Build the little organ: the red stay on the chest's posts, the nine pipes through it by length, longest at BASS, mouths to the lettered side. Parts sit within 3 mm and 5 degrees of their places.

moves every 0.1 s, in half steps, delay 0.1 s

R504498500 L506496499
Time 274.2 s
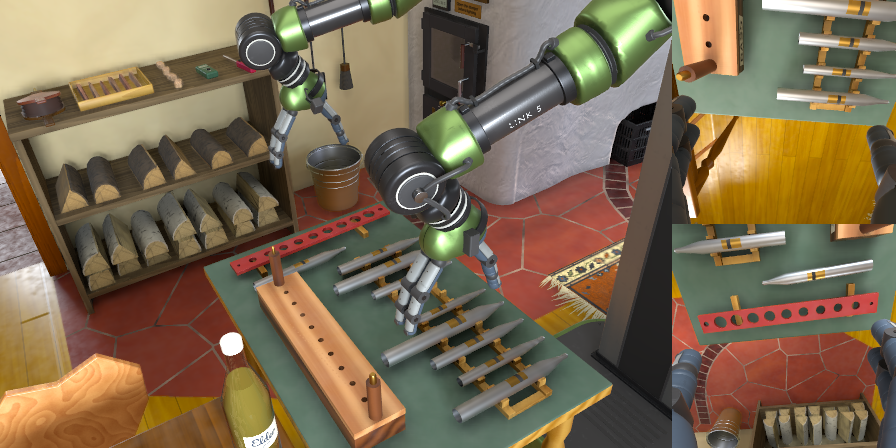C534 R475628506500600500411500454126t500425646i512574647m488574647e541544510 L526635399500600500589500546126t500575645i512426647m488426647e583535406

B501497499
B504488496
B508475491
R497500503 B512463487
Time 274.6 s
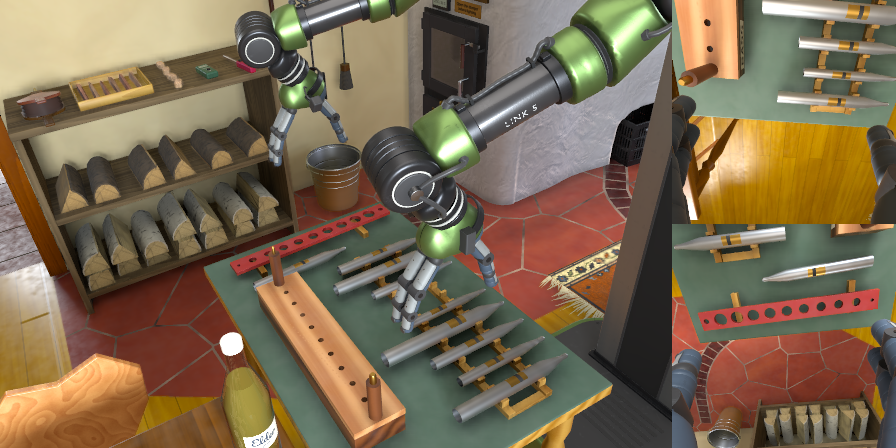C534 R474627509500600500411500454126t500425646i512574647m488574647e540544511 L524635401500600500589500546126t500575645i512426647m488426647e582535408

R493504510 L496498511 B515453483
B517446480
B518441479
B518441479
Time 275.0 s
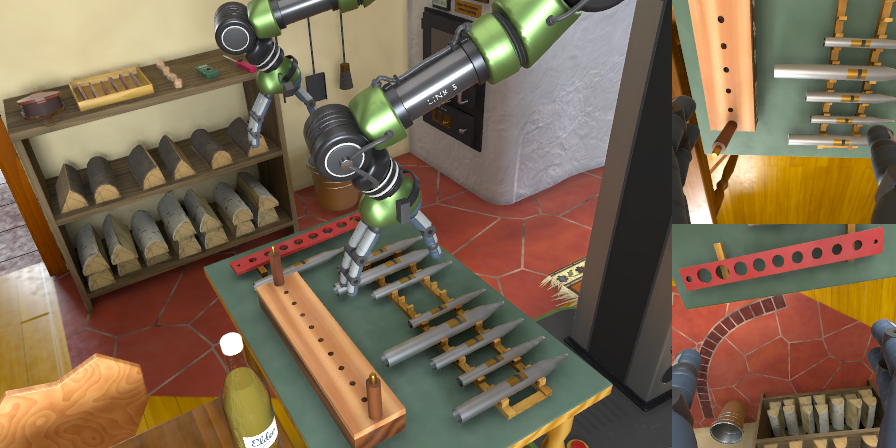C534 R462627529500600500409500458126t500425646i512574647m488574647e528543529 L508635420500600500591500542126t500575645i512426647m488426647e565534424

B517444480
B515450482
B513457485
B510467488
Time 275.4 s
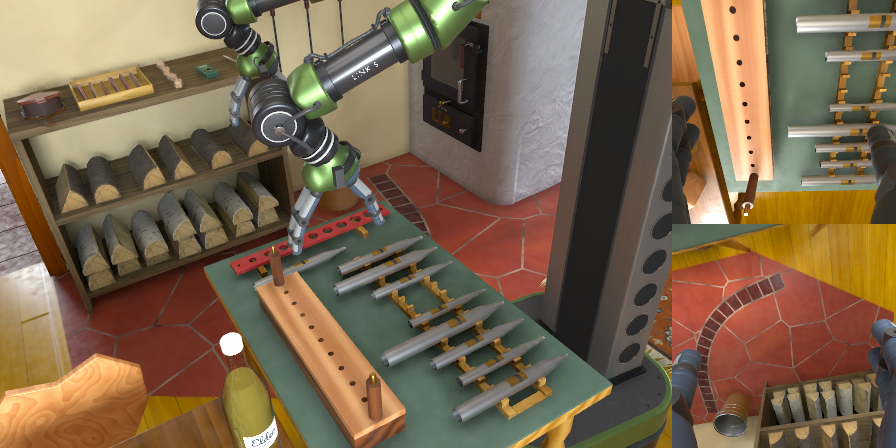C534 R447628560500600499407500464126t500425646i512574647m488574647e515544553 L485636448500600500593500536126t500575645i512426647m488426647e545535446

B506480492
B503492496
hold
hold
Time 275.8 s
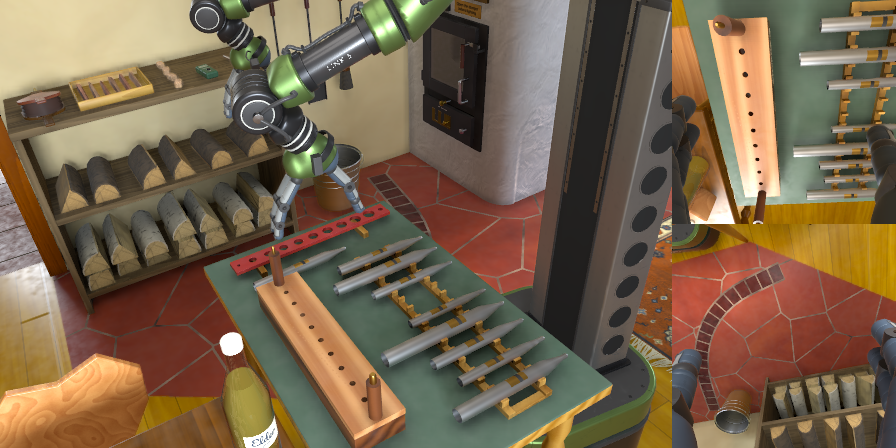C534 R443628570500600499406500466126t500425646i512574647m488574647e510544564 L479636457501600500594500534126t500575645i512426647m488426647e538535455

hold
hold
hold
hold
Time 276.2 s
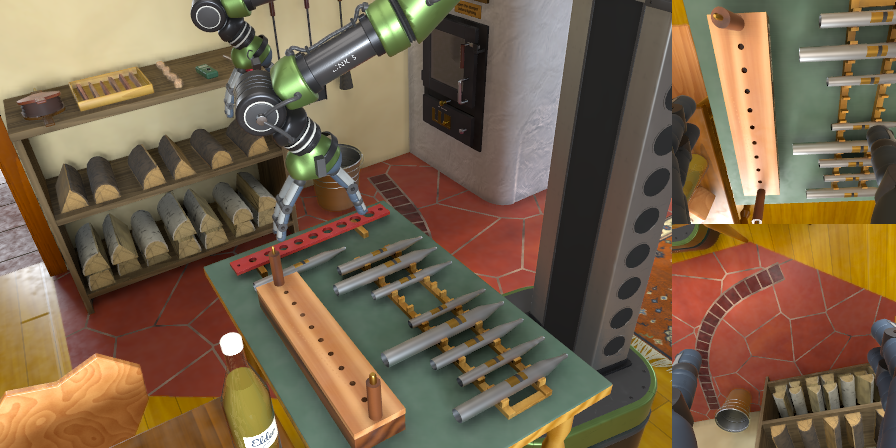C534 R444627568500600500406500466126t500425646i512574647m488574647e509544563 L480635456500600500594500534126t500575645i512426647m488426647e537534455

hold
hold
hold
R501500484501508506500t500505500i500495500m500495500 L512496492501496502500t500495500i500505500m500505500
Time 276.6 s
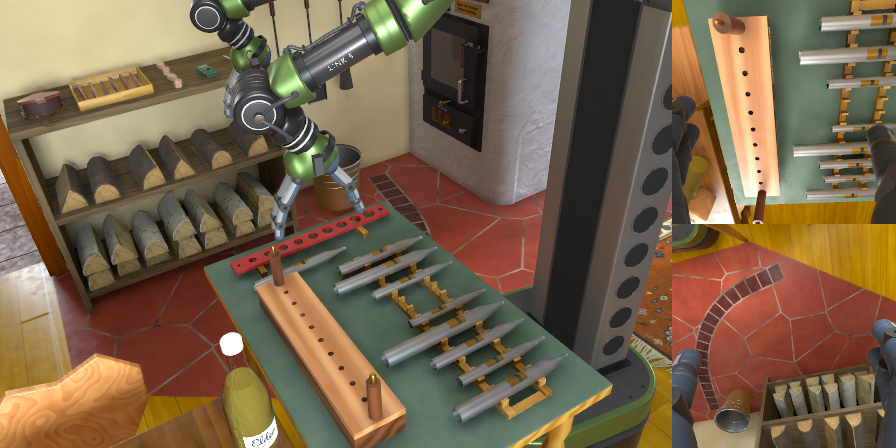C534 R443628569500600499406500466126t500425646i512574647m488574647e509544564 L479635456500600500594500534126t500575645i512426647m488426647e537534455

R496506471501518511500t500512500i500488500m500488500 L518494487499490503500t500488500i500512500m500512500
R493514451501530517500i500489500m500489500 L525494478499484503500t500488500i500512500m500512500
R491516432500542520500t500511499i500490499m500490499 L533492467500478504500t500489500i500511500m500511500
R497518411499552522500t500511499i500490499m500490499 L546492451499468507500t500489500i500511500m500511500
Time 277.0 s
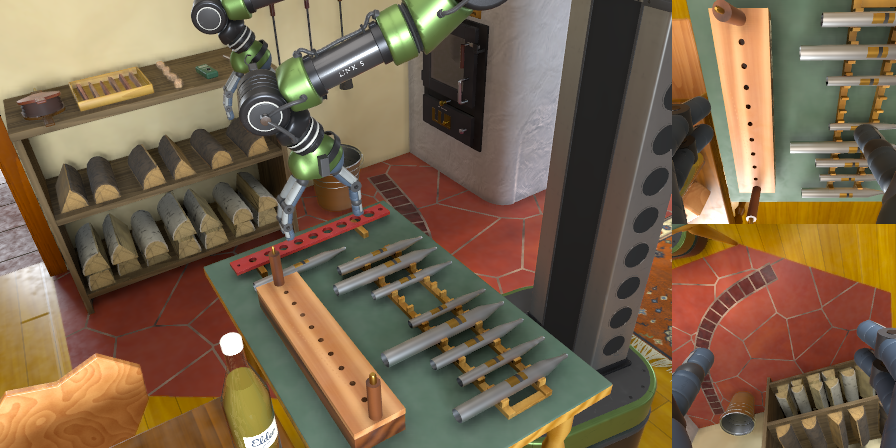C534 R442629564494600500403495475109t500436646i512562647m488562647e510545563 L482635454499600500592501539108t500563646i512438647m488438647e543540455

R505516396497560523500t500511500i500489500m500489500 L560494435498456510500t500489500i500511500m500511500
R517508387495566522500t500512500i500488500m500488500 L573496418499446512500t500489500i500511500m500511500
R526500385493568519500t500513500i500487500m500487500 L583496407497438512500t500489500i500511500m500511500
R538490386492568512500t500512500i500488500m500488500 L589494402498434514500t500489500i500511500m500511500
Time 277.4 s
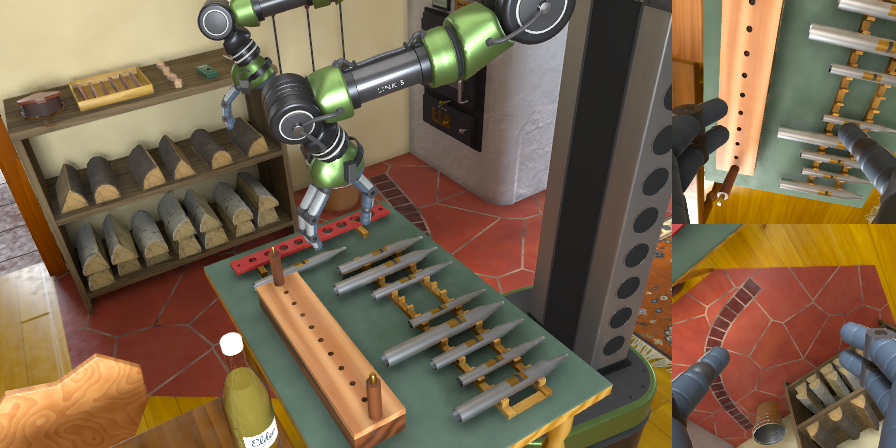C534 R442632549483598503402483506082t500450645i512549647m488549647e516549559 L490634444495600498581505559082t500550646i512451647m488451647e558551452

R546482389493568508500t500512500i500488500m500488500 L592490403496430515500t500489500i500511500m500511500
R557474393490568502500i500493500m500493500 L593484405497430517500t500489500i500512500m500512500
R564468398488568499500t500502500i500498500m500498500 L594478407497430517500t500488500i500512500m500512500
R573466405489568494500t500507499i500495499m500495499 L597472409498430519500t500488500i500512500m500512500
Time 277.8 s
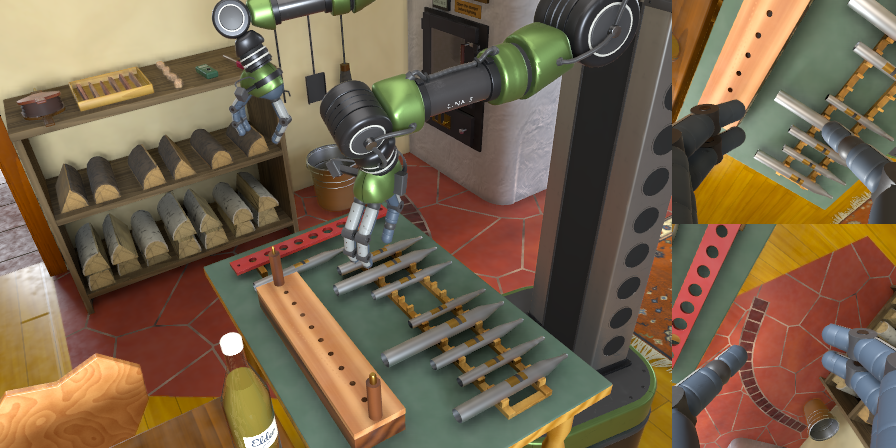C534 R447630534480598506410479537058t500462645i512537647m488537647e526554555 L502633431489599494557511581059t500539646i512462647m488462647e578560449

R581466412489566490500t500518496i500486498m500486498 L599468413498432519500t500496499i500503499m500503499
R584472424486566484500t500505500i500496500m500496500 L599464418497432521500t500485496i500512497m500512497
R582482438487562482500t500495501i500502501m500502501 L594464422497436521500t500497500i500502500m500502500
R571496459486554480500i500506501m500506501 L584466429498442521500t500487496i500510498m500510498
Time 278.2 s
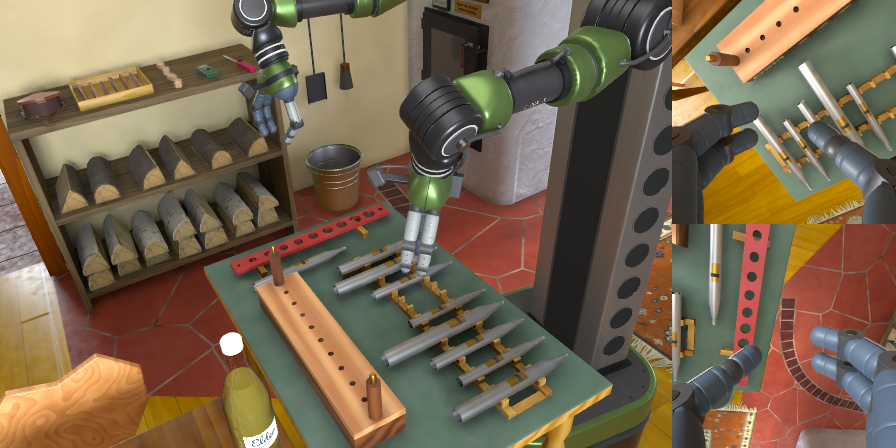C534 R460624518488599506431487571039t500473644i512529646m488529646e536559554 L518628415481597487518516597032t500524644i512475645m488475645e595564453

R556508474490542483500 L575472437499450518500t500502501i500500501m500500501
R536520488492528486500 L558478449499460516500t500492498i500506499m500506499
R523524496496518491500 L545484460499470512500t500505502i500498501m500498501
R511520499 L529490476499480507500i500498501m500498501
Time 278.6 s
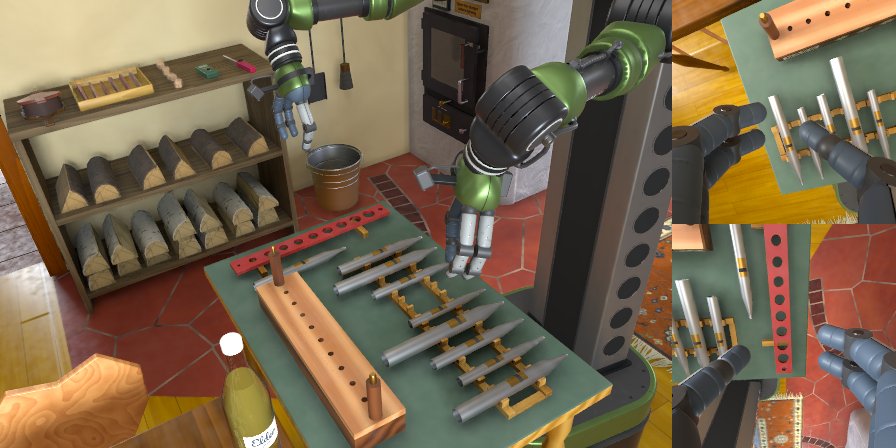C534 R469625513498600502448497585052t500465645i512534646m488534646e542561555 L529624405476595481490517598022t500519643i512479645m488479645e605565459

L516494486t500506502
hold
hold
hold
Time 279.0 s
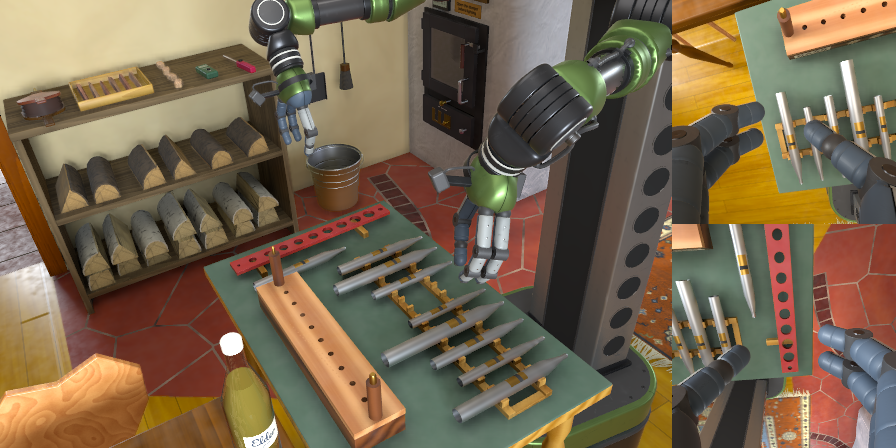C534 R470628513499600502451498587052t500465645i512534646m488534646e543561555 L532623402475595479483517597030t500525645i512477647m488477647e607565461

hold
hold
hold
R503498503 L502498504
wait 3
R501498502
hold
hold
R501500502 L503502501
R503510501e500510500 L503510501e499510498
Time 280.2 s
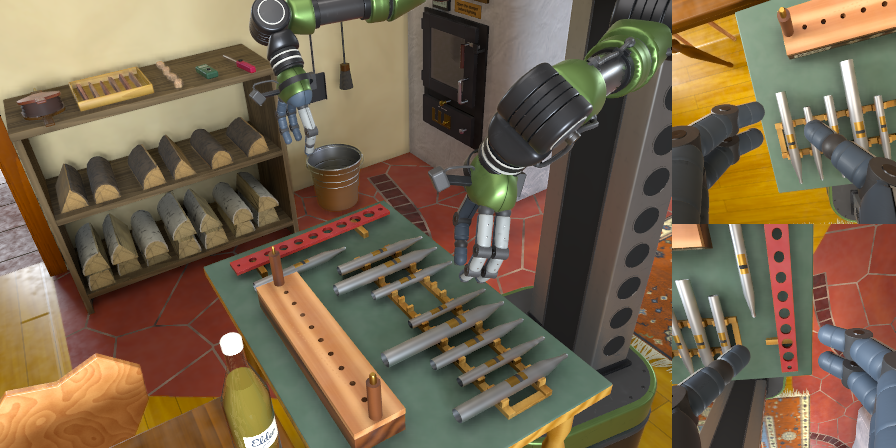C534 R470627513499600502450498587052t500465645i512534646m488534646e543561555 L532623402475595479483517597031t500525645i512477647m488477647e607565461

R503522501e500524500 L503522501e499524498
R503538501e500540500 L503536501e499540498
R503550501e498550501 L501550502e499550498
R500564500e497554499 L500564500e499556498
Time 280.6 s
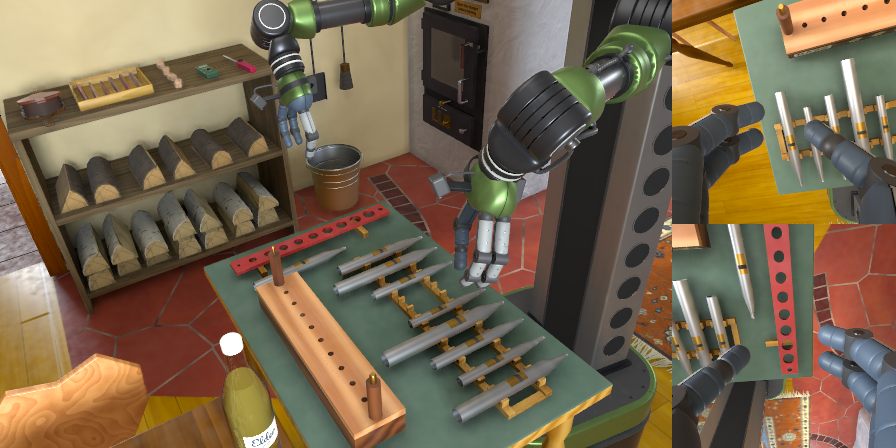C534 R470630513499600502451498587052t500465645i512534646m488534646e543564555 L532626402475595479483517597031t500525645i512477647m488477647e607568461

R500566500e497556499 L500566500e499558498
R500564500e497558499 L503564501e499558498
R501558502e498558501 L503560501e499558498
R503556501e500558500 L503558501e500558500
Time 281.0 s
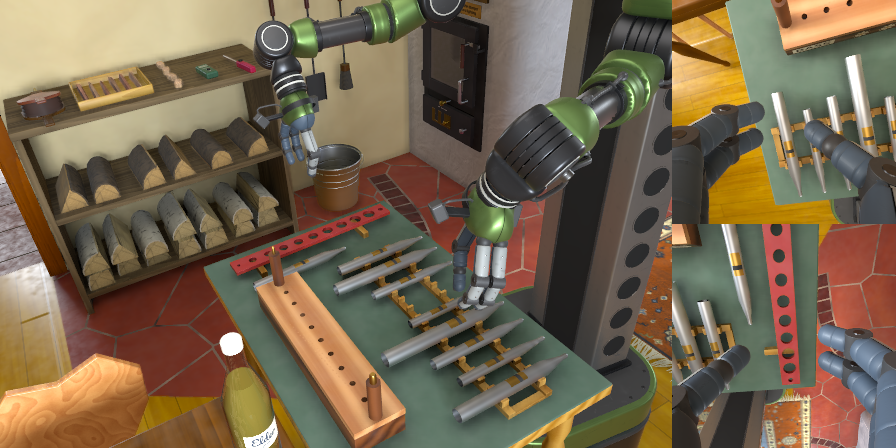C534 R470640513499600502451498587052t500465645i512534646m488534646e543573555 L532636402475595479483517597031t500525645i512477647m488477647e607577461

R503558501e500558500 L503558501e499558498
R503558501e498558501 L501558502e499558498
R501556502e498558501 L501556502e499558498
R501556502e498558501 L501556502e499558498
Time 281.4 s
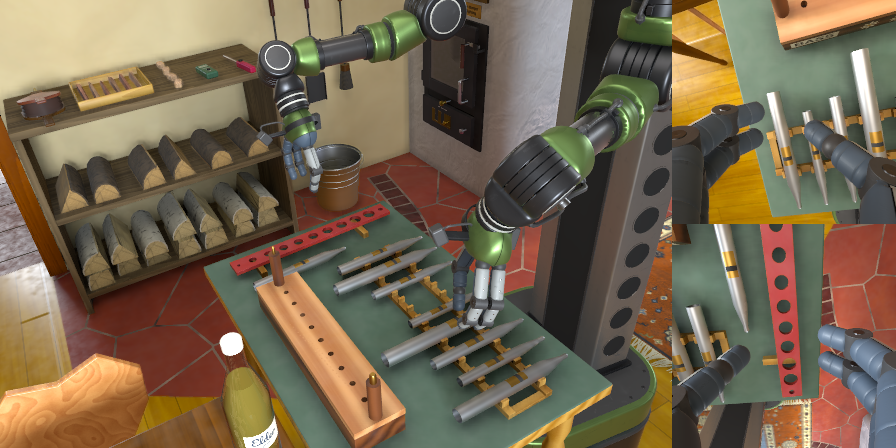C534 R470650513499600502451498587052t500465645i512534646m488534646e543582555 L532645402475595479483517597031t500525645i512477647m488477647e607586461

R501556502e498558501 L501554502e499558498
R503556501e498558501 L503554501e499558498
R502556499e498558501 L503556501e499558498
R502556499e498558501 L503556501e499558498
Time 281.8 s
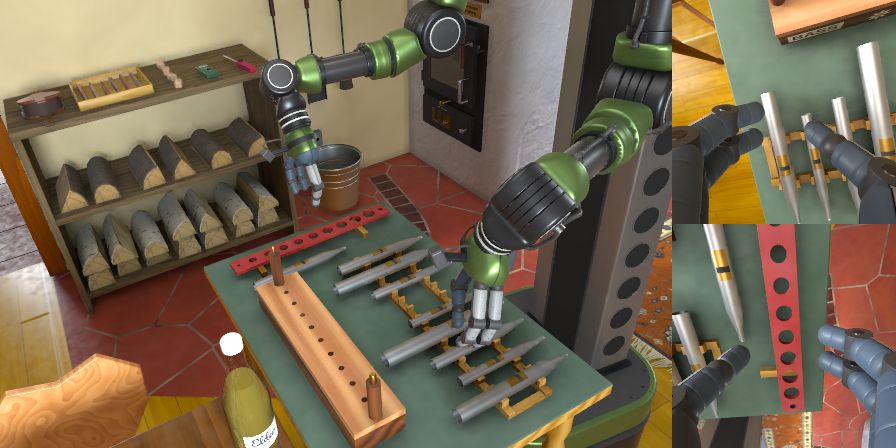C534 R470657514499600502450498587052t500465645i512534646m488534646e543591555 L532653402475595479483517597031t500525645i512477647m488477647e607595461

R500556500e498558501 L501558502e499558498
R501558502e498558501 L500558500e499558498
R501554502e500558500 L500554500e499558498
R501546502e500558500 L502544499e499558498
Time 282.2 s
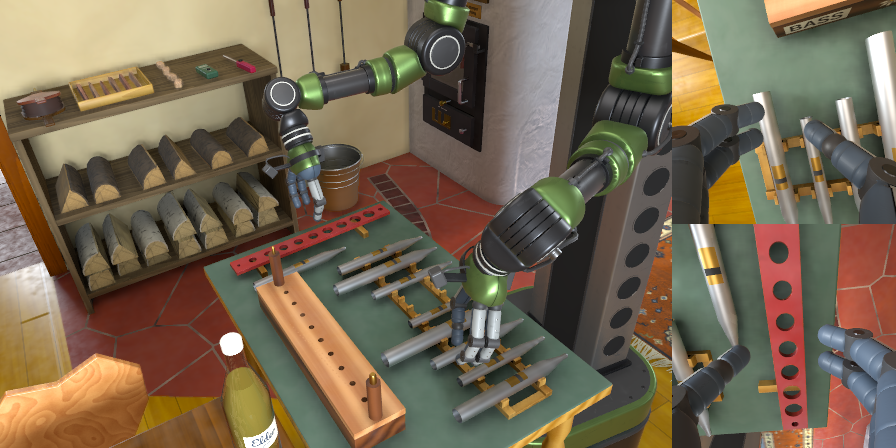C534 R470667513499600502451498587052t500465645i512534646m488534646e543600555 L532663403475595479483517597031t500525645i512477647m488477647e607604461

R503532501e500546500 L503530501e500546500
L503516501
hold
hold
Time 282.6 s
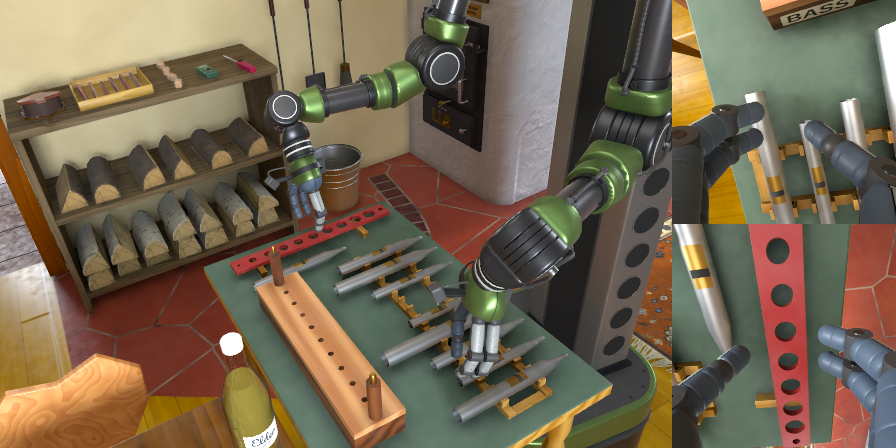C534 R470674513499600502451498587052t500465645i512534646m488534646e543607555 L532669402475595479483517597031t500525645i512477647m488477647e607612461

hold
R497516503498500501500 L507502501501496497500
R495532504 L514504502502492495500
R495546504 L526504504505488491500
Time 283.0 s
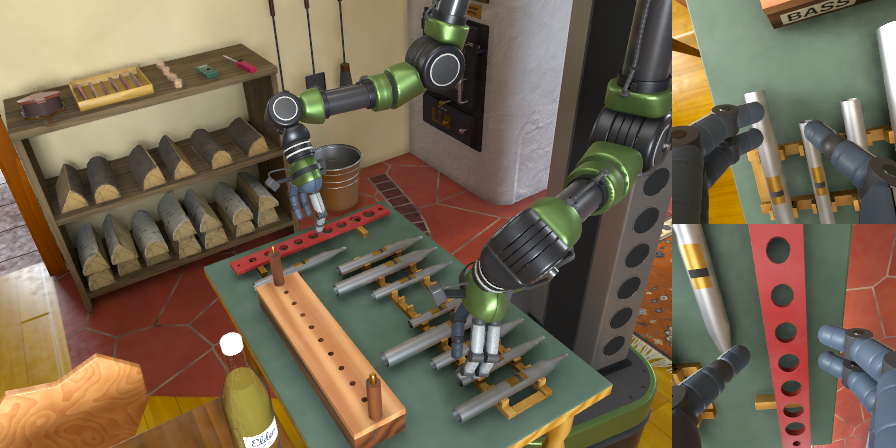C534 R470675514499600502451498587052t500465645i512534646m488534646e543608555 L532669402476595479482517597031t500525645i512477647m488477647e607612461

R497550503 L535506504508482488500
R499546503 L544508504510478484500
R501540502 L553510505513472481500
R503528501 L560510506514470478500
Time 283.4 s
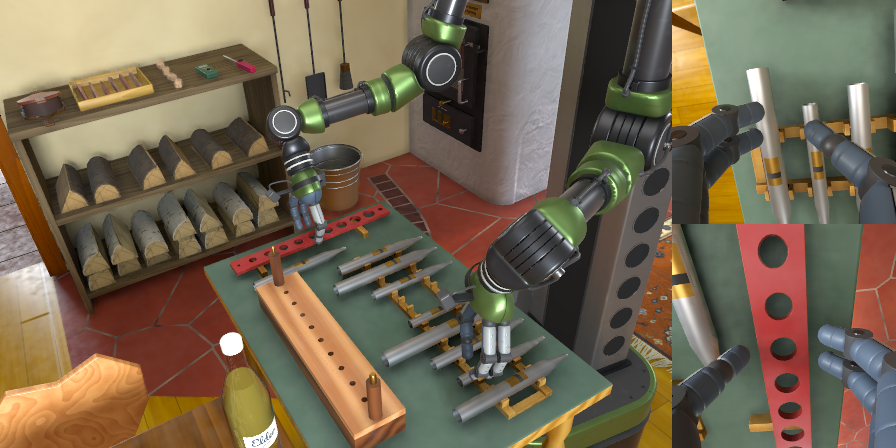C534 R469682514499600501451498587052t500465645i512534646m488534646e541607555 L538670403484597481474514596031t500525645i512477647m488477647e608612462

R502520499t500504500i500496500m500496500 L562510505514468478500
Rt500505500i500495500m500495500 L557510505512470479500
Rt500505500 L550510504511474482500
Rt500505500i500495500m500495500 L539508504510480484500
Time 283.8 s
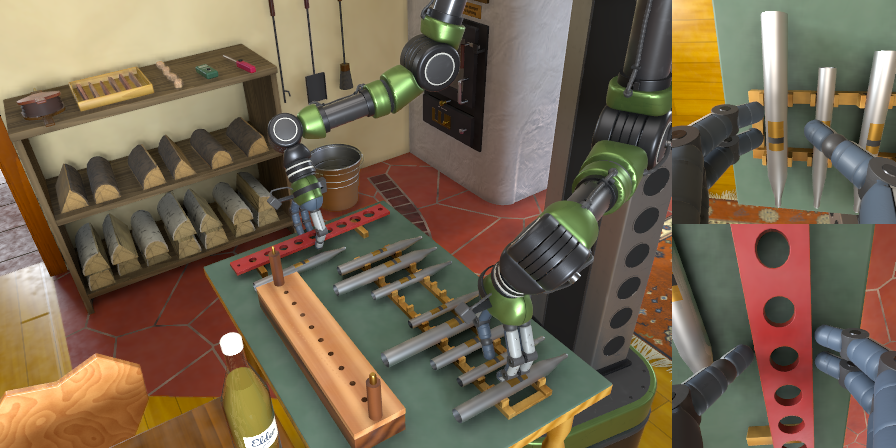C534 R469686514499600501451498587046t500468645i512531647m488531647e540607555 L547672404498599487460511591031t500525645i512477647m488477647e609612463

Rt500505500i500495500m500495500 L530506504508484490500
Rt500505500i500495500m500495500 L519502502
R501496502t500502500i500499500m500499500
R501486502t500506498i500496499m500496499
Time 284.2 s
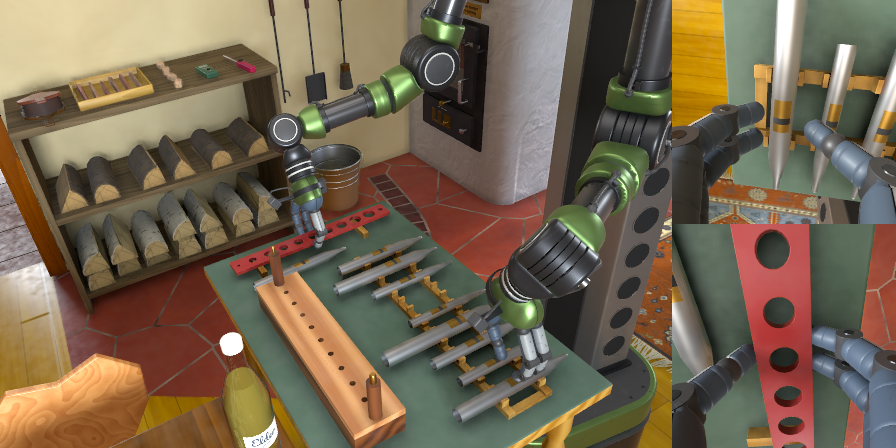C534 R469686514499600501450498587039t500471646i512528647m488528647e540607555 L551673404504600491453510588031t500525645i512477647m488477647e609612463

R501474502t500511497i500492498m500492498 L503498501499500498500
R503464501499494507500t500512496i500491497m500491497
R506462499497488512500t500512496i500489497m500490497
R506470499498488514500t500512497
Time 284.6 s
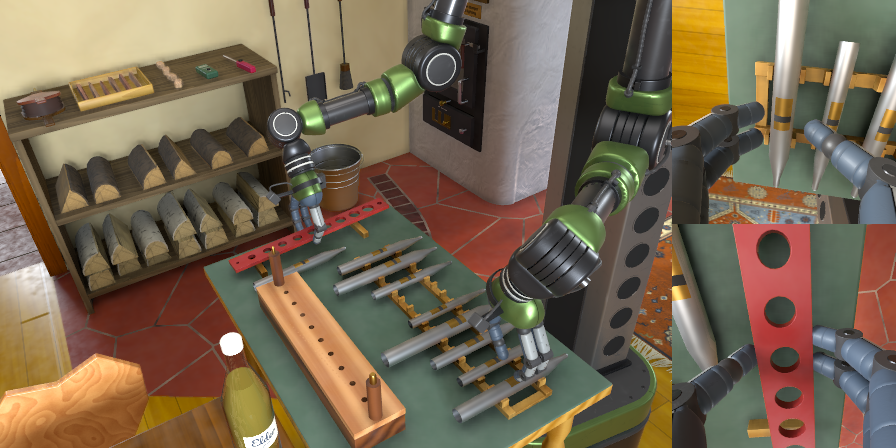C534 R469682514497600501449498586037t500473645i512527646m488527646e541607555 L552673404505599491453510588031t500525645i512477647m488477647e609612463

Rm500490498
hold
L500500500
hold
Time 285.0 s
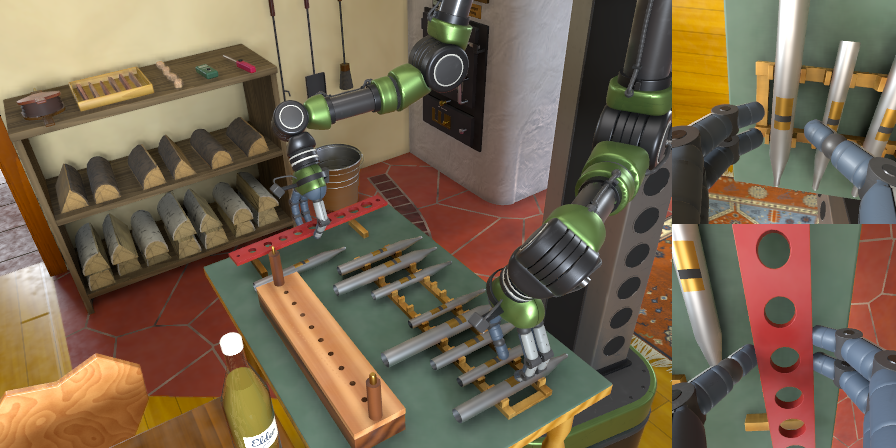C534 R469679514492600500446496584037t500473645i512527646m488527646e545608556 L552673404505599491453510588031t500525645i512477647m488477647e609612463

hold
R511476495500488513500
R519454489497476528500
R531432477498462543500
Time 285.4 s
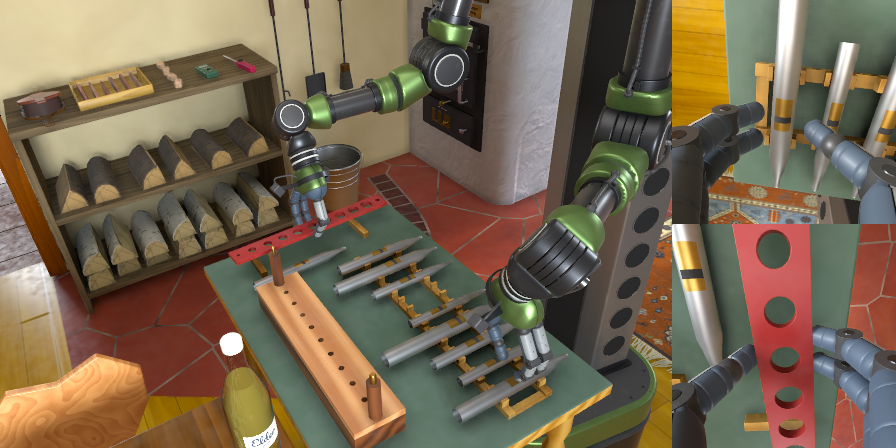C534 R470678513489599500444494583037t500473645i512527646m488527646e545609556 L552673404505599491453510588031t500525645i512477647m488477647e609612463

R540420467498452549500
R542414457500446553500
R543414450500444553500
R543418445501442550500
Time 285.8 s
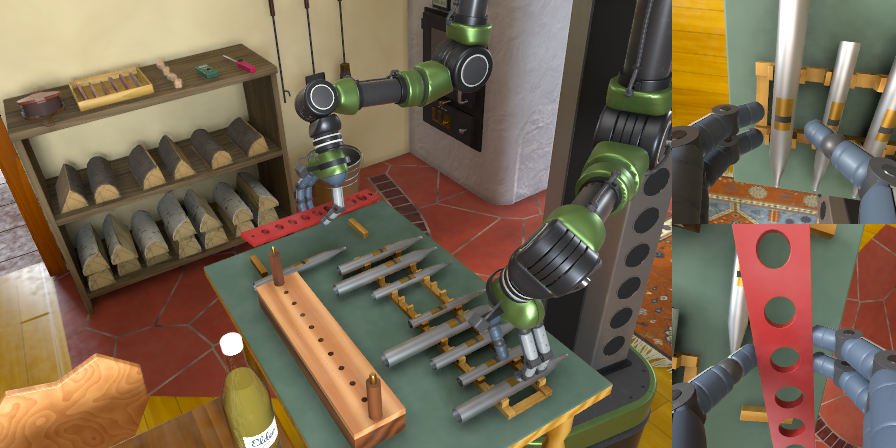C534 R474668509468595495431481569037t500473645i512527646m488527646e558611559 L552673404505599491453510588031t500525645i512477647m488477647e609612463

R541424442503440549500
R537430437504438547500
R532436435506436546500
R529442434507436545500
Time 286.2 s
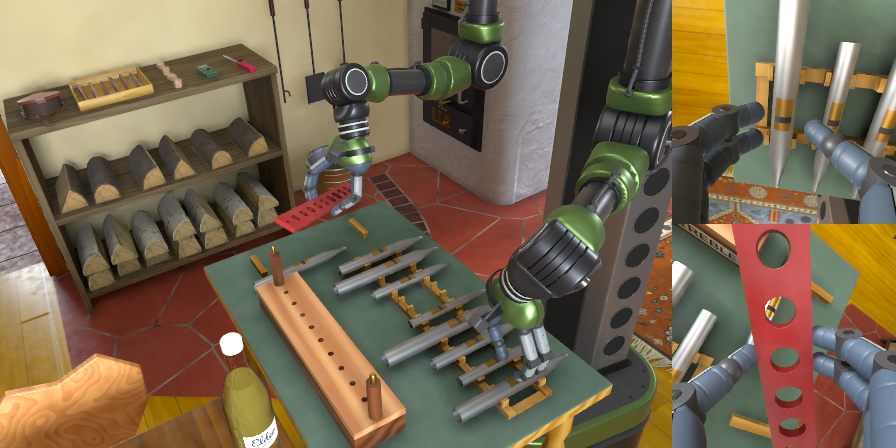C534 R480654498446582480420457541037t500473645i512527646m488527646e567612563 L552673404505599491453510588031t500525645i512477647m488477647e609612463

R527448433509434544500
R522454433510434542500
R517458431509434540500
R512462431511434539500
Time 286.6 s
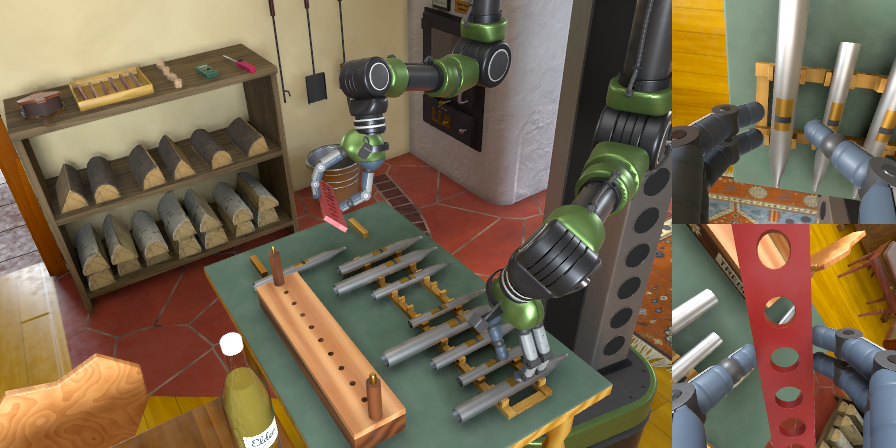C534 R483647489438571465422439514037t500473645i512527646m488527646e570612565 L552673404505599491453510588031t500525645i512477647m488477647e608612463

R510466431512432536500
R509470432512432536500
R505476434514430535500
R501480434514430535500
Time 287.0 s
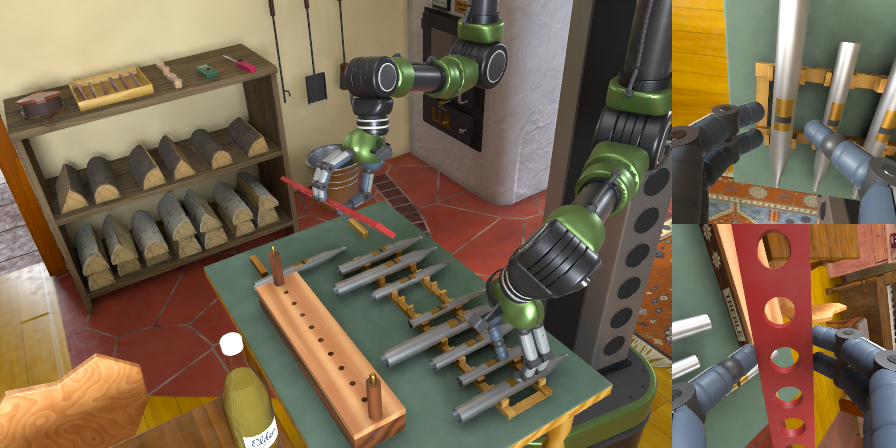C534 R485640476442560445439423480037t500473645i512527646m488527646e567612562 L552673404505599491453510588031t500525645i512477647m488477647e608612463

R499482435516430535500
R497484435518432534500
R496488438517432532500
R494490439519430531500
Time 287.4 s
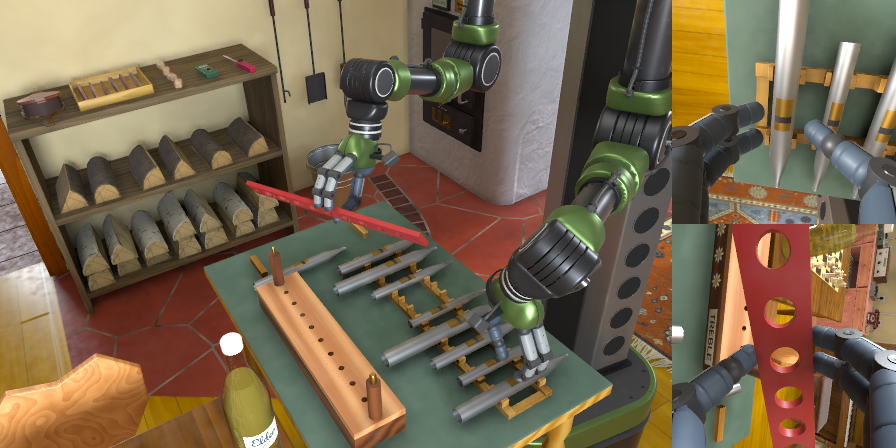C534 R485638465454556431467417455037t500473645i512527646m488527646e563612558 L552673404505599491453510588031t500525645i512477647m488477647e609612463

R492492440519430531500
R491496442520430530500
R489498443520430530500
R489500446520430530500
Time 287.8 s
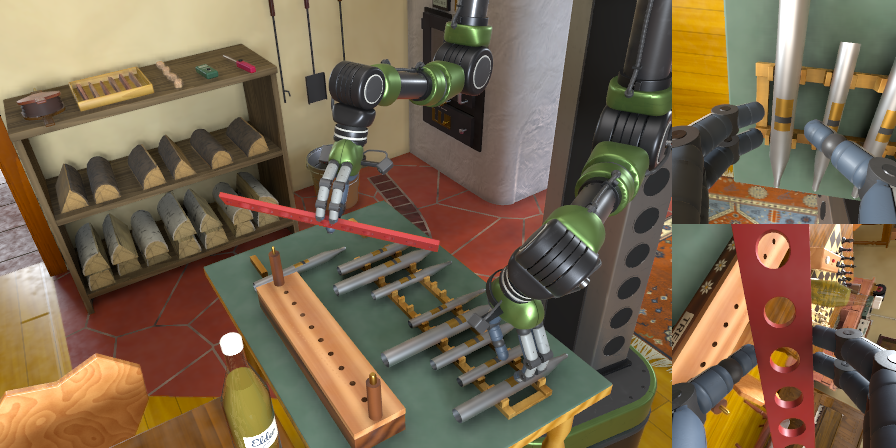C534 R484637455473557423500420441037t500473645i512527646m488527646e557610551 L552673404505599491453510588031t500525645i512477647m488477647e609612463

R488500449522430529500
R487502451522430529500
R487504451524432529500
R487506453524432529500
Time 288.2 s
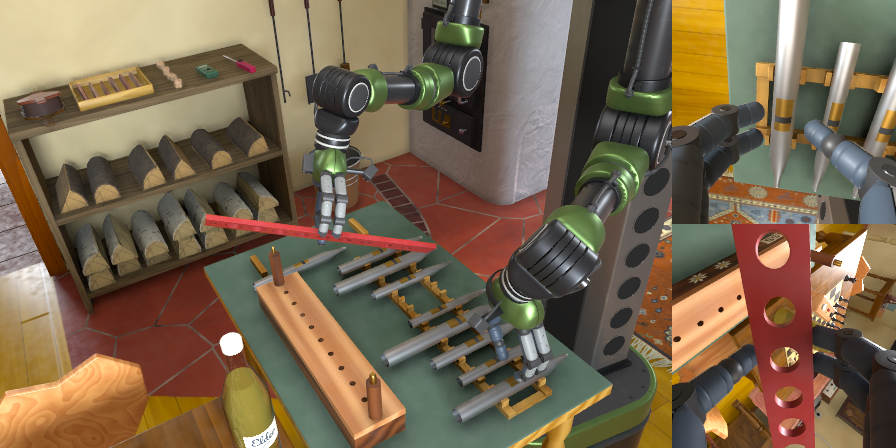C534 R482638447493564423535430438037t500473645i512527646m488527646e550607543 L552673404505599491453510588031t500525645i512477647m488477647e609612463

R487506453524432529500
R487508457524430529500
R488510459526430528500
R487510462526432528500
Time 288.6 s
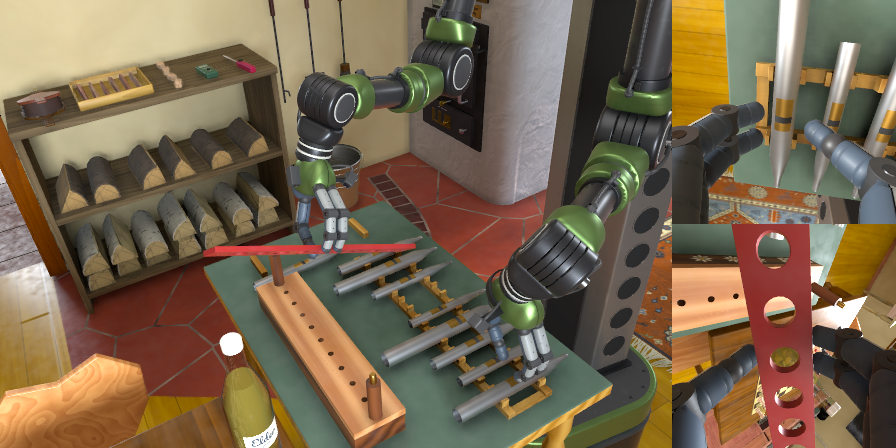C534 R481639440508572431563443447037t500473645i512527646m488527646e543603534 L552673404505599491453510588031t500525645i512477647m488477647e609612463

R488512464526432528500
R490512467527432530500
R490514469527432530500
R491514471529434531500
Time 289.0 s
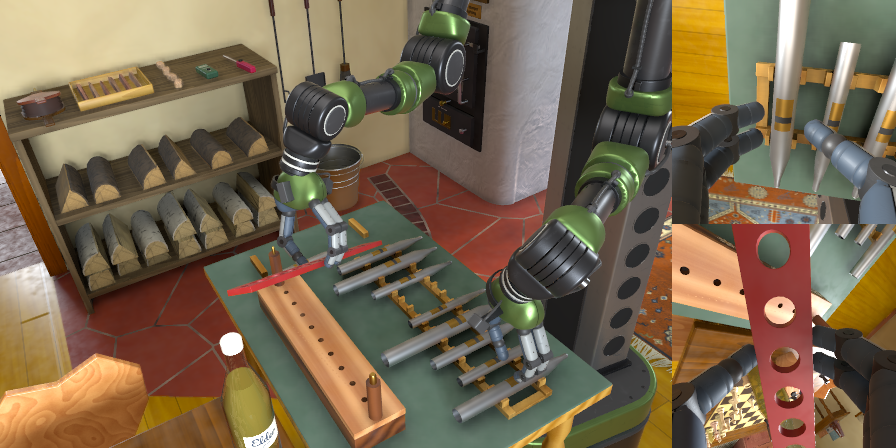C534 R479642435519583447586460468037t500473645i512527646m488527646e538598525 L552673404505599491453510588031t500525645i512477647m488477647e609612463

R490514474529434531500
R494514477529434531500
R494516481529434531500
R498516486528438531500
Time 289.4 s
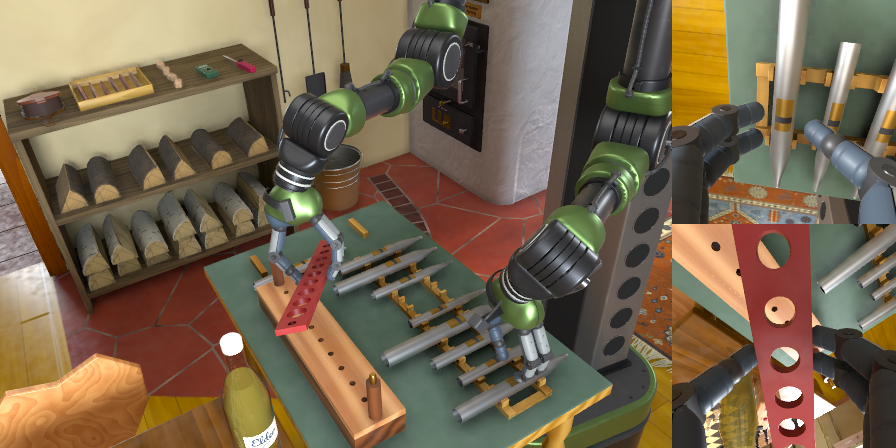C534 R477645430519594471598480501037t500473645i512527646m488527646e535592517 L552673404505599491453510588031t500525645i512477647m488477647e609612463

R499514487527440530500
R500514491526444528500
R501514493525448526500
R501518497521458521500
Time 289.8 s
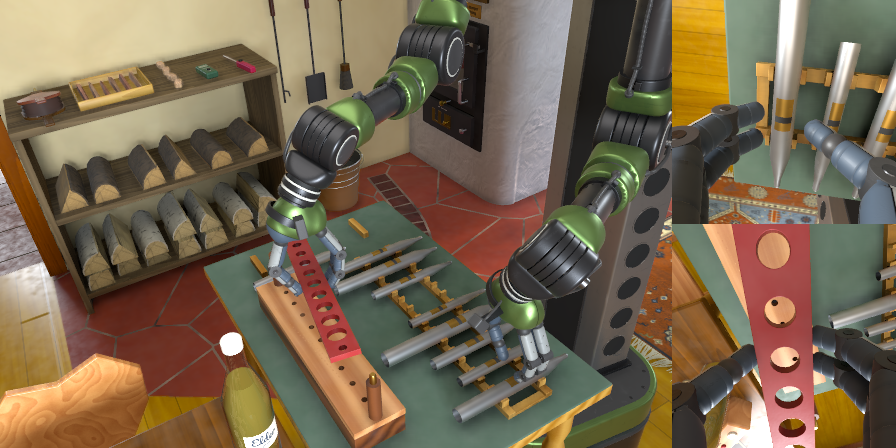C534 R476648428511599491595493531037t500473645i512527646m488527646e535588512 L552673404505599491453510588031t500525645i512477647m488477647e609612463

R501518497515468518500
R502512499
hold
hold
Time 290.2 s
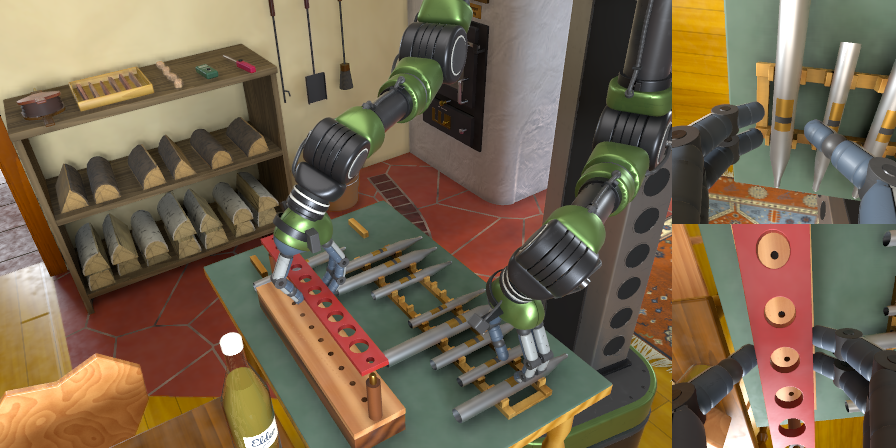C534 R476651428502600500589498546037t500473645i512527646m488527646e536587509 L552673404505599491453510588031t500525645i512477647m488477647e609612463

R502500504501498502500
hold
R501498502
L501500502
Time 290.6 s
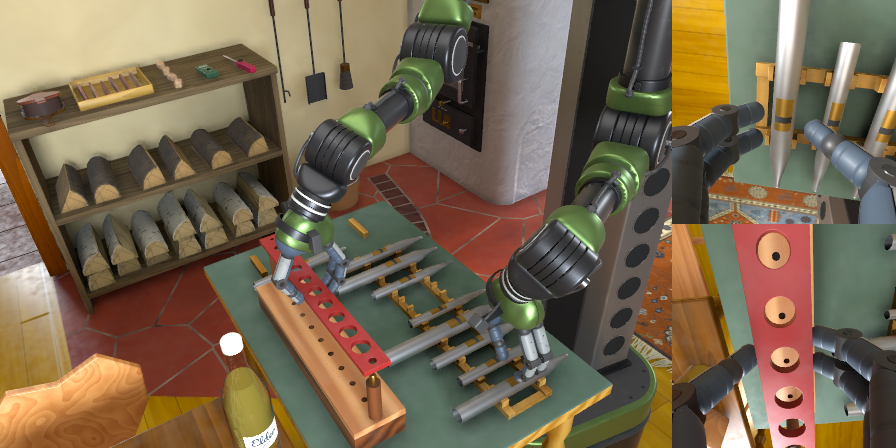C534 R476651428501600501588498547037t500473645i512527646m488527646e536587509 L552673404505599491453510588031t500525645i512477647m488477647e609612463

R498500501503500501500 L503512501
R498506501505500502500 L504528500
R498510501 L505540498
R501512502 L505548498
